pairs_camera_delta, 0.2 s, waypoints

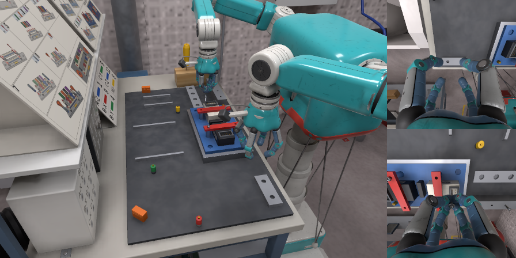R 47 -145 1014, 0 80 60, 55 -50 67, 0, tips 0 -7 123, 7 0 123, 0 5 123, -6 0 123. L 150 46 672, -1 80 60, -84 -33 44, 45, tips 0 29 123, 29 0 123, 0 -29 123, -29 0 123. Base. Camera 636, 1 -80 -60

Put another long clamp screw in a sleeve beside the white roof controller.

R: position x=-14 y=+24 z=-32 rotation rx=-0.5 ry=-0.3 rz=+0.1 thumb thumb_x=+0 thumb_y=+11 thumb_z=-7 index index_x=-16 index_y=+0 index_z=-10 middle middle_x=+0 middle_y=-16 middle_z=-10 ring ring_x=+16 ring_y=+0 ring_z=-10 | L: position x=+0 y=+0 z=+0 grip=-1 thumb thumb_x=+0 thumb_y=+1 thumb_z=+0 index index_x=+0 index_y=+0 index_z=+0 middle middle_x=+0 middle_y=+0 middle_z=+1 ring ring_x=+0 ring_y=+0 ring_z=+0 | base forward=+1 left=+0 turn_left=+0.0
